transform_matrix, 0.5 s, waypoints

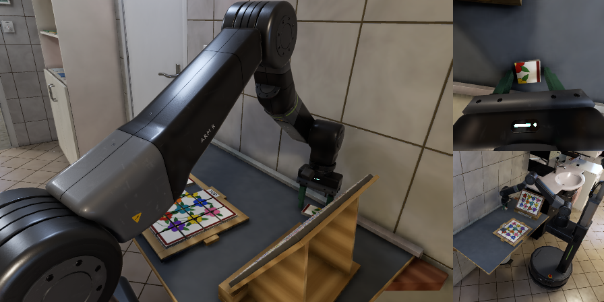R 710 114 31, 0 0 -100, -28 96 0, 65. Base. Camera 74 -270 500, 57 72 -40, 79 -61 4
matrix: -0.959 -0.282 -0.003 0.710 -0.282 0.959 -0.002 0.114 0.004 -0.001 -1.000 0.031; gripper: 0.065
base: 0.000 0.000 0.000

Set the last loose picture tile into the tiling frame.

matrix: -0.959 -0.282 -0.003 0.710 -0.282 0.959 -0.002 0.114 0.003 -0.001 -1.000 0.031; gripper: 0.047
